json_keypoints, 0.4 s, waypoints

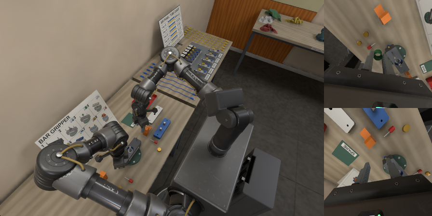R 463 -139 943, 0 0 -100, -89 45 0, 47. L 411 115 970, 0 0 -100, 68 -73 0, 24. Base. Camera 103 384 1886, 27 -59 -76, -86 -50 9
{"right": {"points": [462.2, -139.1, 1062.9, 492.6, -153.8, 943.0, 432.7, -123.8, 942.8]}, "left": {"points": [410.9, 114.8, 1090.3, 426.0, 98.7, 970.3, 395.9, 131.1, 970.3]}, "base": [0.0, 0.0, 0.000]}

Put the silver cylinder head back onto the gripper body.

{"right": {"points": [478.6, -245.9, 1022.9, 520.6, -252.7, 902.9, 436.8, -237.9, 902.9]}, "left": {"points": [433.9, 36.3, 1090.3, 445.8, 19.5, 970.4, 422.4, 52.1, 970.2]}}
